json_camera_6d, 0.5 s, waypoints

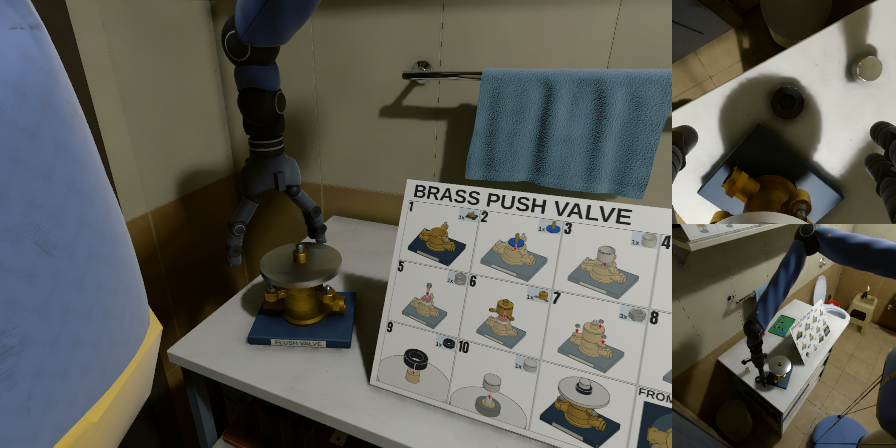R -111 38 829, 4 91 42, 85 -26 47, 149, tips 0 -87 176, 15 84 178, -15 85 178. Camera 1276, -4 -91 -42
{"arm": {"position": [-0.111, 0.038, 0.829], "rotation": [-0.529, -0.332, 0.781, 0.847, -0.256, 0.466], "gripper": 0.149, "thumb": [0.000, -0.087, 0.176], "index": [0.015, 0.084, 0.178], "middle": [-0.015, 0.085, 0.178]}}

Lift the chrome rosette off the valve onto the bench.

{"arm": {"position": [-0.099, -0.023, 0.766], "rotation": [-0.530, -0.329, 0.781, 0.847, -0.254, 0.467], "gripper": 0.148, "thumb": [0.000, -0.086, 0.177], "index": [0.015, 0.084, 0.178], "middle": [-0.015, 0.085, 0.178]}}
